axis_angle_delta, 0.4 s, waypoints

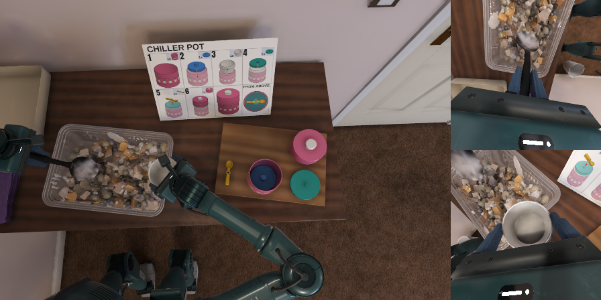R 439 -186 1035, 42 49 -77, 76 -65 0, 97. L 477 123 1141, 0 -8 -100, -98 19 -1, 19. Base. Camera 263 -361 1904, 26 -1 -97, -6 -100 0

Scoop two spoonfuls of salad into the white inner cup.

right position: 0.4 -0.2 -1.8; gripper: 8.8
left position: 1.0 -4.6 -1.5; rotation: 0.80 0.17 0.58 4.1; gripper: 0.9
base: 0.0 0.0 0.0
